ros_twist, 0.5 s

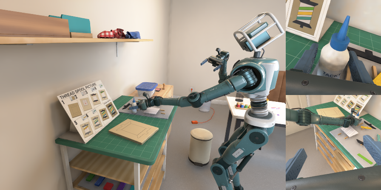R 341 -42 349, 34 85 -40, 93 -23 29, 110. L 767 413 53, 85 47 -26, 48 -88 0, 58. Base. Camera -34 1363 550, 56 -77 -31, -81 -59 0

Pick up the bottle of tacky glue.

right_twist: {linear: {x: 0.000, y: 0.000, z: 0.000}, angular: {x: 0.00, y: 0.00, z: 0.00}}
right_gripper: {position: 0.110}
left_twist: {linear: {x: 0.002, y: 0.000, z: 0.001}, angular: {x: 0.01, y: 0.00, z: 0.00}}
left_gripper: {position: 0.005}
cmd_vel: {linear: {x: 0.000, y: 0.000}, angular: {z: 0.000}}
